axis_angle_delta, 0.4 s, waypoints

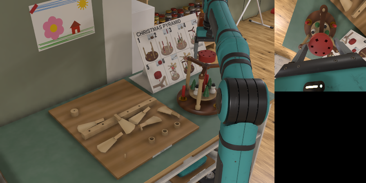R 370 -578 233, 0 1 -100, 87 49 0, 90. Camera -6 620 848, 43 -72 -55, -86 -52 0

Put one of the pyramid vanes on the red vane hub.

position: 1.7 2.6 5.0; rotation: -0.09 -0.14 0.99 3.1; gripper: 5.0
